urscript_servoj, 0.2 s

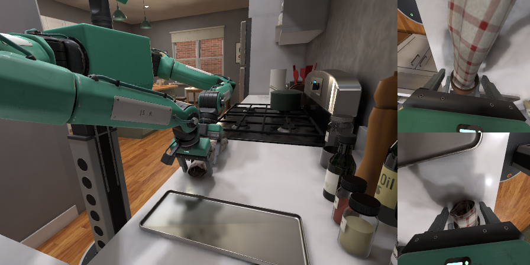R joints 84 47 -108 118 82 -50 -20, 475 -116 22, 0 39 -92, -100 -2 -1, 76. L joints 68 26 -89 111 70 -60 -5, 469 -64 35, 1 -49 -87, 100 2 0, 89. Torso joints 724. Base. Camera 704 -613 320, -38 87 -30, 92 39 -4
servoj([1.4672, 0.8138, -1.8907, 2.0591, 1.4394, -0.8799, -0.3542]) # right
rq_move(79) # right
servoj([1.1812, 0.4483, -1.5468, 1.9321, 1.2277, -1.0466, -0.0795]) # left
rq_move(48) # left
set_torso([0.724])
set_base([0.000, 0.000, 0.0000])

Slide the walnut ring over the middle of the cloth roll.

servoj([1.4718, 0.8071, -1.8939, 2.0565, 1.4396, -0.8946, -0.3475]) # right
servoj([1.1809, 0.4473, -1.5469, 1.9326, 1.2251, -1.0465, -0.0768]) # left
set_base([0.000, 0.000, 0.0003])
